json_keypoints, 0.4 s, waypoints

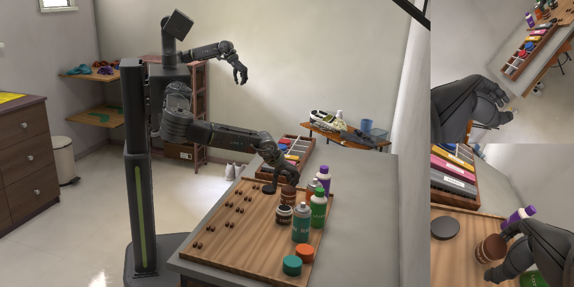R 415 -484 93, 1 0 -100, 97 26 1, 62, tips 13 1 105, 20 76 105, 5 76 106, -9 34 56, -18 33 50. L 429 331 273, 0 0 -100, -71 71 0, 15, tips 13 -25 105, 20 -53 105, 5 -54 105, -9 -34 55, -18 -33 50. Base. Camera -16 -1639 734, 15 92 -37, 99 -16 0
{"right": {"points": [414.4, -484.4, 212.7, 375.6, -494.5, 92.4, 454.8, -473.1, 93.0], "thumb": [12.9, 1.5, 104.6], "index": [20.0, 76.0, 105.5], "middle": [5.3, 76.3, 106.3], "ring": [-8.5, 33.9, 55.7], "little": [-17.7, 32.9, 49.7]}, "left": {"points": [429.0, 331.2, 393.2, 416.8, 343.2, 273.1, 441.8, 318.3, 273.3], "thumb": [13.0, -25.4, 104.7], "index": [19.9, -53.1, 105.3], "middle": [5.1, -53.6, 105.1], "ring": [-8.6, -34.2, 55.4], "little": [-18.2, -33.0, 49.7]}, "base": [0.0, 0.0, 0.000]}

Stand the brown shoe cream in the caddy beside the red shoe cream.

{"right": {"points": [434.5, -477.9, 195.0, 396.7, -488.1, 74.8, 473.6, -468.1, 75.2], "thumb": [12.9, 3.5, 104.6], "index": [20.0, 75.3, 105.3], "middle": [5.3, 73.2, 105.5], "little": [-17.3, 32.9, 49.5]}, "left": {"points": [428.8, 332.1, 392.9, 416.2, 344.3, 272.8, 442.0, 318.7, 273.0], "thumb": [12.4, -24.9, 104.0], "index": [20.1, -53.4, 105.3], "middle": [5.2, -54.2, 105.4], "ring": [-8.6, -34.3, 54.8], "little": [-17.4, -33.1, 48.8]}, "base": [-0.2, -0.2, 0.000]}
